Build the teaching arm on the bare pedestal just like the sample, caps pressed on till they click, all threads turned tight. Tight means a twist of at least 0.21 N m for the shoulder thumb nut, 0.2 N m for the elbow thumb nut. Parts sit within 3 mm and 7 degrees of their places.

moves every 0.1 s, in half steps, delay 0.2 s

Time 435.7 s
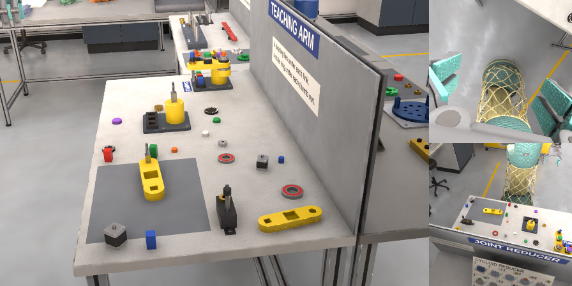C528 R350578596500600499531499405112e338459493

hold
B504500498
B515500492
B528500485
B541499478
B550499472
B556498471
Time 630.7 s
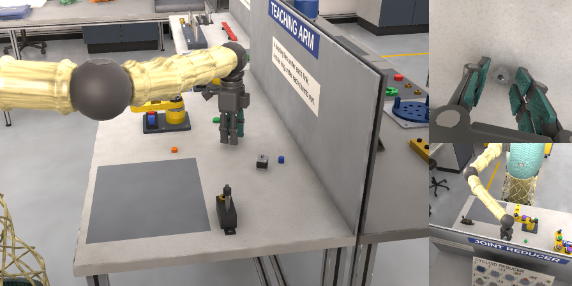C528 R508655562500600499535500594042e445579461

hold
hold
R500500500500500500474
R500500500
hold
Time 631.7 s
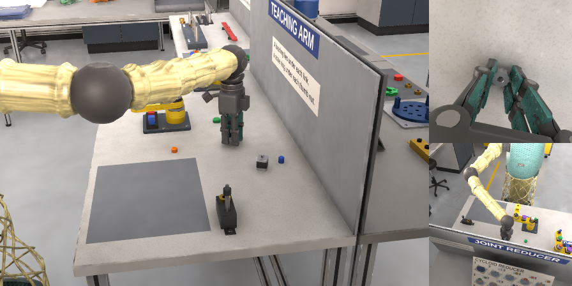C528 R508655562500600500535500594023e445579461

R487424503500478500500e499464487
R481420503500470500500e501458488
R472430503499464502500e498466485
R470434504500464500500e498466485
R465446505500464500500e499474489
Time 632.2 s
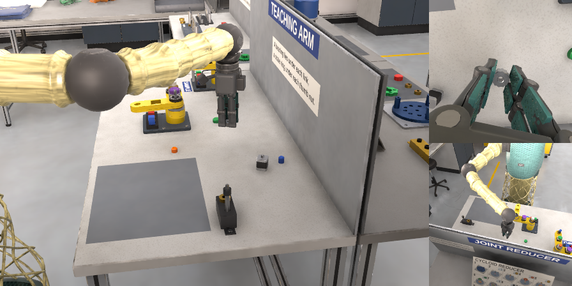C528 R504636562501600500513500599023e444570458

R464450505499462502500e497480487
R464452505499462502500
R459454505500464500500
R455458506500464500500
R455458506500464500500e497484489
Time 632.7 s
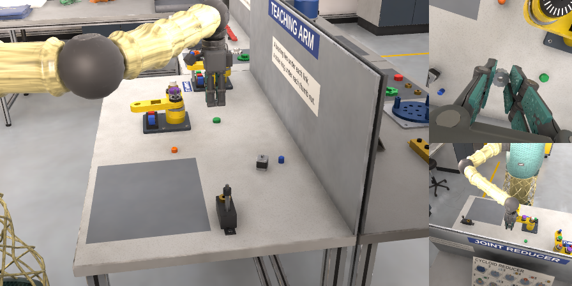C528 R495624563501600500481500598023e444564454

R451460505499464502500e497490489
R444460508499464502500e498484493
R437460510499464502500e496480491
R429470510500468500500e496482491
R429482508500476500500e497492489
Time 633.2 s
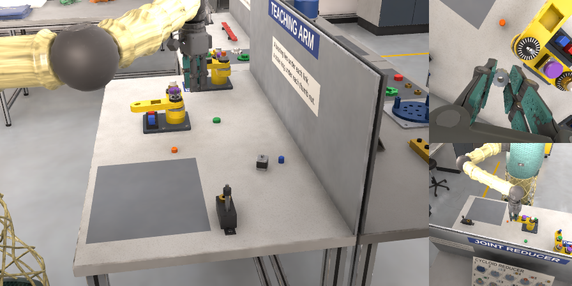C528 R481613565501600500449500586023e443559451

R451500505499488502500
R476516504
R491516502499500502500
hold
hold
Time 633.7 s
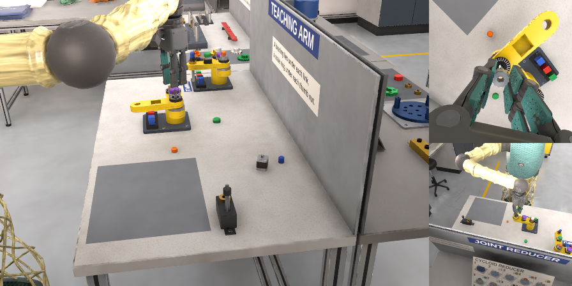C528 R468612567500600500436500577023e442557449

hold
hold
R502504501
R501508498
R500512500
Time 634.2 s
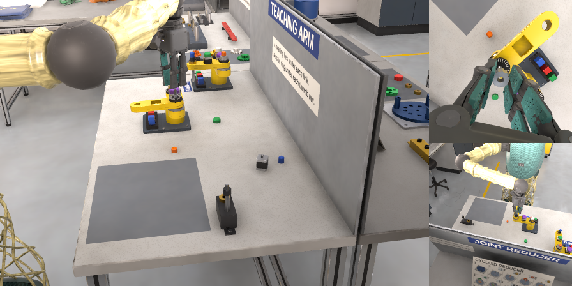C528 R468612567500600500437500577023e442557448

R500512500
R500510500
R500510500
R498512501
R499514502e501510502
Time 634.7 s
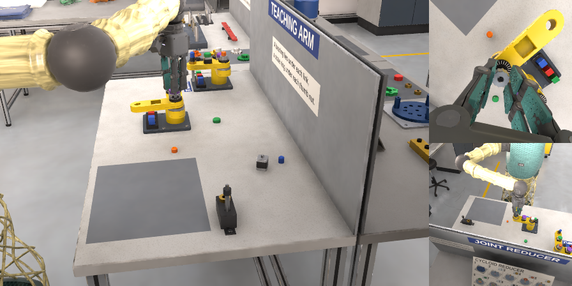C528 R468615566500600500437500577023e442558448

R500512500e501510502
R500510500e501510498
R500510500
R500510500
hold
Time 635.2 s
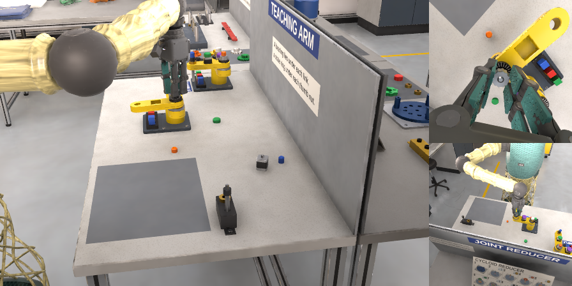C528 R468619566500600500437500577023e443561448

hold
R500502500500544500500e500500500
R500504500500588500500e500498500
R500504500500602500500e499492502
R500504500500602500500e499492502
